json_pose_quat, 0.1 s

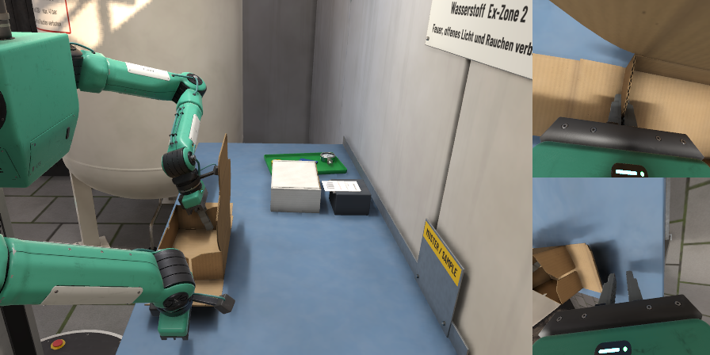R 478 -310 45, -2 48 -88, 0 -88 -48, 20. L 481 122 18, 37 -1 -93, 0 -100 0, 3. Base. Camera 619 -969 647, 2 92 -40, 100 -2 2
{"right": {"position": [0.478, -0.310, 0.045], "rotation": [0.247, -0.969, -0.002, 0.007], "gripper": 0.020}, "left": {"position": [0.481, 0.122, 0.018], "rotation": [0.002, 0.982, -0.002, 0.186], "gripper": 0.003}, "base": [0.000, 0.000, 0.000]}

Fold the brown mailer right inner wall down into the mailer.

{"right": {"position": [0.478, -0.310, 0.028], "rotation": [0.245, -0.970, -0.002, 0.006]}, "left": {"position": [0.482, 0.123, 0.014], "rotation": [0.005, 0.982, -0.001, 0.189], "gripper": 0.000}}
